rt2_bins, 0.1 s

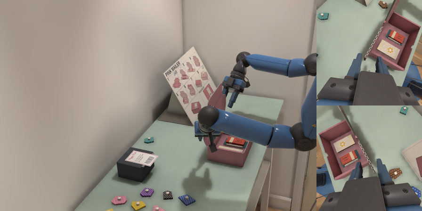R 628 21 147, -1 64 -77, 100 2 0, 39. L 517 308 147, 42 -49 -77, -76 -65 0, 38. Base. Camera -292 1345 964, 64 -62 -45, -71 -70 -6

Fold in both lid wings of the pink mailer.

0 121 124 128 128 128 112 214 124 122 129 128 128 142 216 128 128 128
